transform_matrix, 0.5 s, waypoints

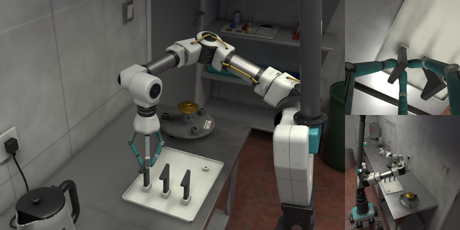R 510 79 115, 1 1 -100, -100 2 -1, 15, tips 0 -17 199, 12 8 199, -9 6 199. Base. Camera 37 989 897, 34 -80 -50, -92 -40 2
matrix: -0.018 -1.000 0.006 0.510 -1.000 0.018 0.008 0.079 -0.008 -0.006 -1.000 0.115; gripper: 0.015; thumb: 0.000 -0.017 0.199; index: 0.012 0.008 0.199; middle: -0.009 0.006 0.199
base: 0.000 0.000 0.000

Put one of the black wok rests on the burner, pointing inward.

matrix: -0.018 -1.000 0.006 0.510 -1.000 0.018 0.007 0.078 -0.007 -0.006 -1.000 0.117; thumb: 0.000 0.008 0.190; index: -0.013 -0.009 0.188; middle: 0.015 -0.010 0.186
